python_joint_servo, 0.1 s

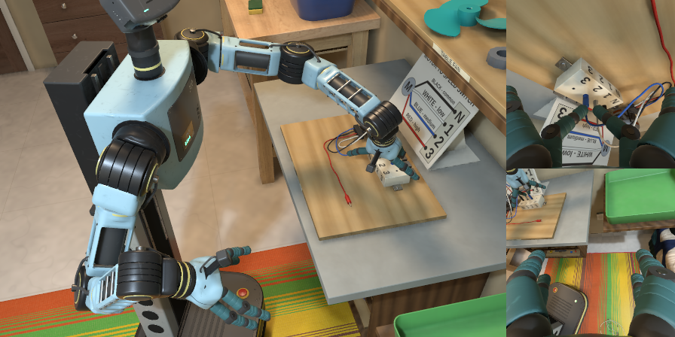R joints -22 20 65 142 -91 103 -110, 316 -367 216, 64 42 -64, 40 -90 -19, 112, tips 19 -66 131, 19 66 131, -19 66 131, -19 -66 131. L joints 79 13 -87 62 -121 98 -156, 590 151 94, 13 40 -91, -92 40 5, 112, tips 19 92 115, 19 -92 115, -19 -11 131, -19 11 131. Torso joints 699. Base. Camera 470 -852 947, -18 73 -66, 98 17 -8
right.servo_j([-0.383, 0.348, 1.138, 2.472, -1.593, 1.792, -1.912])
right.gripper.move(0.112)
right.move_thumb(0.019, -0.066, 0.131)
right.move_index(0.019, 0.066, 0.131)
right.move_middle(-0.019, 0.066, 0.131)
right.move_ring(-0.019, -0.066, 0.131)
left.servo_j([1.380, 0.232, -1.515, 1.075, -2.117, 1.715, -2.731])
left.gripper.move(0.112)
left.move_thumb(0.019, 0.092, 0.115)
left.move_index(0.019, -0.092, 0.115)
left.move_middle(-0.019, -0.011, 0.131)
left.move_ring(-0.019, 0.011, 0.131)
torso.move(0.699)
base.move(0.000, 0.000, 0.000)

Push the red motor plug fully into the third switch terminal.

left.servo_j([1.366, 0.276, -1.416, 1.099, -2.006, 1.727, -2.689])
left.move_middle(-0.019, -0.012, 0.131)
